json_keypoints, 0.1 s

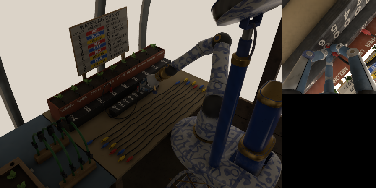R 585 -53 59, 65 35 -68, 63 25 73, 1, tips 0 -1 142, 12 4 146, -10 6 146. Base. Camera -322 887 1037, 55 -57 -62, -73 -68 -1
{"arm": {"points": [507.2, -95.4, 140.1, 578.3, -55.7, 51.3, 591.5, -50.6, 66.6], "thumb": [0.0, -0.6, 142.5], "index": [12.2, 4.1, 145.7], "middle": [-10.0, 6.3, 145.7]}, "base": [0.0, 0.0, 0.000]}

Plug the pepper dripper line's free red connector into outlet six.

{"arm": {"points": [510.0, -92.1, 149.6, 573.6, -57.4, 52.8, 593.6, -49.1, 73.6], "thumb": [0.0, -16.6, 146.5], "index": [14.2, 8.1, 146.7], "middle": [-15.0, 8.3, 146.7]}, "base": [0.2, 0.0, 0.000]}
